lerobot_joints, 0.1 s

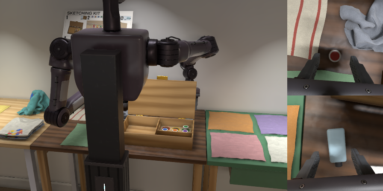R joints 87 38 -117 66 -71 12 -73, 517 -321 84, -17 -4 -98, -22 97 0, 62. L joints -16 9 -13 119 4 -83 12, 426 173 85, 33 0 -94, 0 -100 0, 59. Torso joints 819. Base. Camera -1165 -345 814, 92 16 -36, 17 -99 -1
{"right_j1.pos": 86.6, "right_j2.pos": 37.5, "right_j3.pos": -117.5, "right_j4.pos": 66.3, "right_j5.pos": -71.1, "right_j6.pos": 11.9, "right_j7.pos": -72.9, "right_grip.pos": 57, "left_j1.pos": -15.6, "left_j2.pos": 8.6, "left_j3.pos": -13.2, "left_j4.pos": 119.0, "left_j5.pos": 4.1, "left_j6.pos": -83.0, "left_j7.pos": 11.9, "left_grip.pos": 54, "t1.pos": 819.4, "forward.pos": 0.0, "left.pos": 0.0, "turn_left.pos": 0.0}

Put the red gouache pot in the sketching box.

{"right_j1.pos": 86.6, "right_j2.pos": 37.5, "right_j3.pos": -117.5, "right_j4.pos": 66.3, "right_j5.pos": -71.1, "right_j6.pos": 11.9, "right_j7.pos": -72.9, "right_grip.pos": 57, "left_j1.pos": -15.9, "left_j2.pos": 9.0, "left_j3.pos": -13.8, "left_j4.pos": 113.9, "left_j5.pos": 4.4, "left_j6.pos": -77.1, "left_j7.pos": 12.3, "left_grip.pos": 49, "t1.pos": 819.4, "forward.pos": 0.0, "left.pos": 0.0, "turn_left.pos": 0.0}
